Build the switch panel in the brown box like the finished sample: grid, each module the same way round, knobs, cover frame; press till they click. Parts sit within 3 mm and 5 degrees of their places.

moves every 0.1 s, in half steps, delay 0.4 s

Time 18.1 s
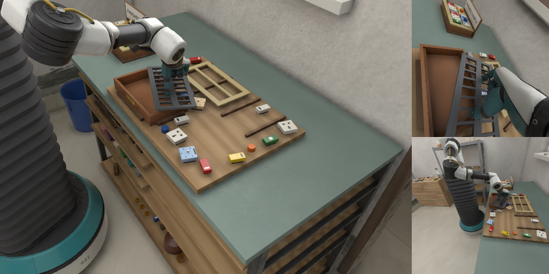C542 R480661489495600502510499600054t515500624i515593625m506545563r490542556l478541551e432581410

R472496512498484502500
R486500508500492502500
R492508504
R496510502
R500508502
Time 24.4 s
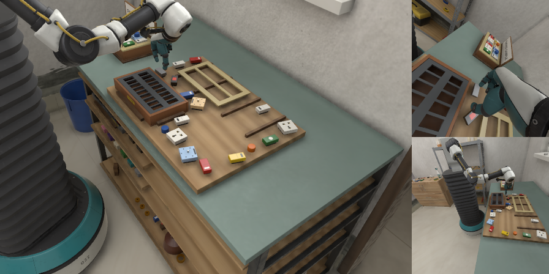C542 R471663527500600500444500583031t515515624i515577625m506544574r491540565l479539559e424613456

R498512500
R498508500
R498504500
hold
R496498498
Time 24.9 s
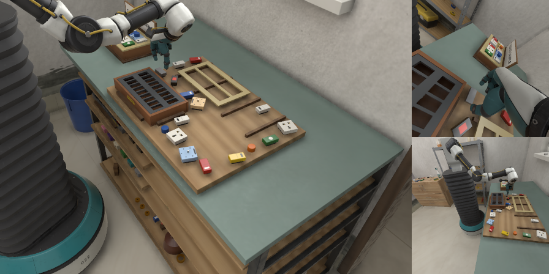C542 R470668533500600500438500579036t515512624i515581625m506544574r490540566l478539559e424612470

hold
hold
R498496500
hold
R496504500
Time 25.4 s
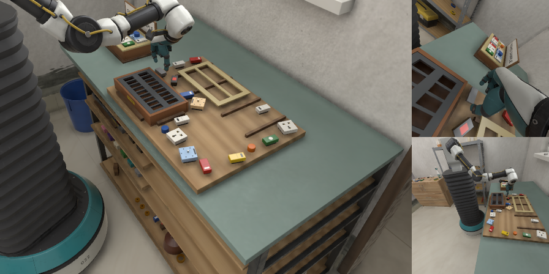C542 R470669533500600500439500579036t515512624i515581625m506544574r490540566l478539559e423612471

R496516500500498500500
R494522500
R496520500
R496516498
R498510500
R498504500
hold
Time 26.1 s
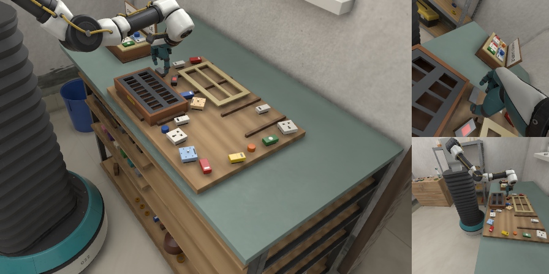C542 R470673533500600500438500578036t515512624i515581625m506544574r490540566l478539559e423612472

hold
hold
hold
R496496498
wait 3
R498496498t500506500i500495500
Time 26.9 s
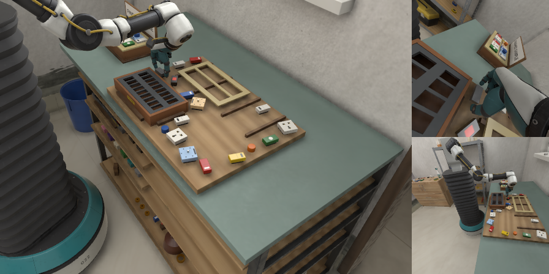C542 R470676533500600500438500578036t515512624i515581625m506544574r490540566l478539559e423612474

hold
Rt500506500i500495500
Rt500504500i500495500
Rt500504500i500495500
Rt500502500i500497500
Rt500510498i501491498m500500498r500500498l501500499
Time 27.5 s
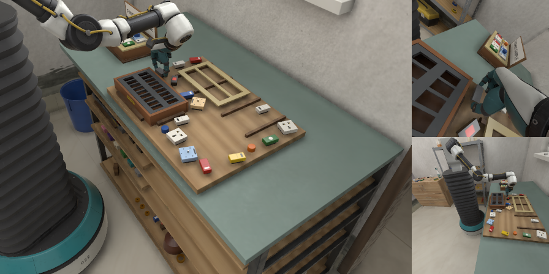C542 R470676533500600500438500578029t515517624i515577625m506544574r490540566l478539559e423612473

Rt501517496i502483496m500500497r500500497l501500497
R496486500t501520496i502481496m500500497
R496470500t501521496i502480496m500500497r500500497l501500497
R498454496500506500500m500500497r500500497l501501497
R496444492502516500500m500500497
R494442484504526498500t502520495m500500497r500500497l500500498
R492452476504536498500m500500497l500500498
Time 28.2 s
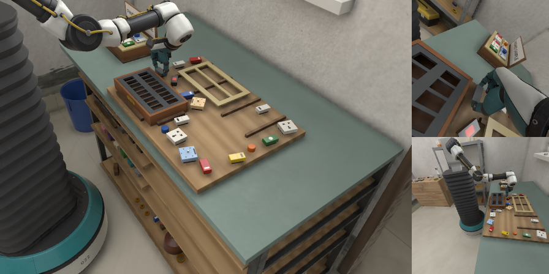C542 R470675533500600500438500578024t515519624i515574625m506544571r490540564l479539557e423612473

R488464470506542500500m500500497r500501497l500500498
R485474464506544498500
R485484460506542498500m500501497r500501498l500501499
R485490458506542498500
R485494458504542496500
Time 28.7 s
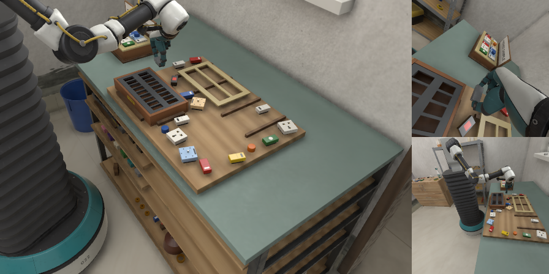C542 R469663530501600502453499588024t515520624i515574625m506544567r490540560l479540553e422615458

R485498460504540496500r499501499l500501499
R485498462504538496500
R487498464502536496500
R488498468502534496500r500502499
R488498468502534496500
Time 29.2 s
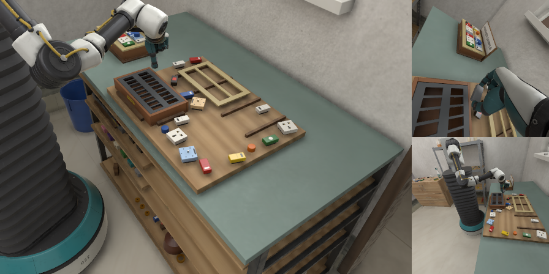C542 R466659519505600505492495600024t515520624i515574625m506545563r490541557l479541552e418613431

R488498468502534496500
R490500468502534496500
R487500466502536496500
R485498466500538494500
R485498462500540494500
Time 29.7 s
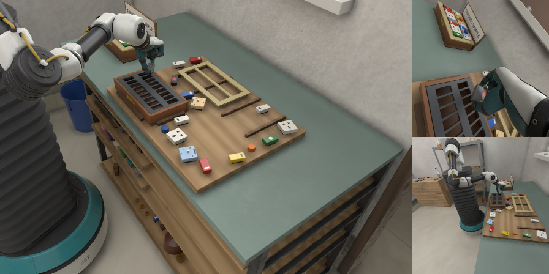C542 R463659509511599506525492596024t515520624i515574625m506545563r490543556l478542551e412608414

R487498460500542494500
R487500462500542494500
R487498466500538494500
R490498472498530496500
R494498482498520498500
